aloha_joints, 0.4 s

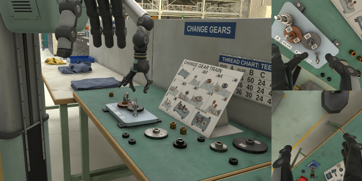R joints -6 122 11 129 -71 27 48, 375 -396 423, 0 0 -100, 0 100 0, 126, tips 0 -75 145, 23 74 147, 0 74 147, -23 74 147. L joints 68 97 -108 133 -57 -24 -72, 230 415 144, 0 0 -100, 98 -19 0, 43, tips 0 31 145, 23 -97 134, 0 -29 147, -23 -100 132. Torso joints 938. Base. Camera 553 -763 450, -27 93 -25, 96 28 2
[1.190, 1.698, -1.882, 2.329, -1.002, -0.413, -1.265, 0.34, 0.000, 0.031, 0.145, 0.023, -0.097, 0.134, 0.000, -0.029, 0.147, -0.023, -0.100, 0.132, -0.099, 2.137, 0.195, 2.250, -1.246, 0.476, 0.843, 1.00, 0.000, -0.075, 0.145, 0.023, 0.074, 0.147, 0.000, 0.074, 0.147, -0.023, 0.074, 0.147, 0.938, 0.000, 0.000, 0.000]

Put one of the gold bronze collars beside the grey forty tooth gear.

[1.195, 1.369, -1.821, 2.164, -1.079, -0.393, -1.834, 0.34, 0.000, 0.031, 0.145, 0.023, -0.104, 0.128, 0.000, -0.029, 0.147, -0.023, -0.103, 0.129, -0.096, 2.135, 0.193, 2.252, -1.247, 0.475, 0.843, 1.00, 0.000, -0.075, 0.145, 0.023, 0.074, 0.147, 0.000, 0.074, 0.147, -0.023, 0.074, 0.147, 0.938, 0.000, 0.000, 0.000]
